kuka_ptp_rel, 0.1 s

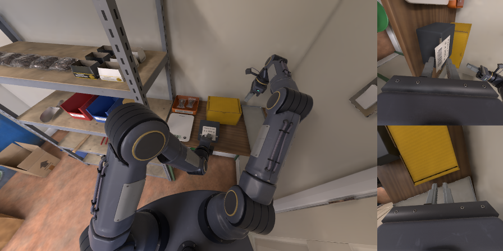R joints 23 44 -9 38 3 87 -85, 581 -482 1038, 14 20 -97, 82 -57 0, 13. L joints -59 54 -2 120 37 -49 66, 398 -192 957, 76 -49 -43, 36 -23 91, 29. Torso joints 516. Base. Head -11 50. Camera 48 -17 1525, 62 -12 -77, -19 -98 0

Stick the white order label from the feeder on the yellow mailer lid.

L: GRIP(0.0)
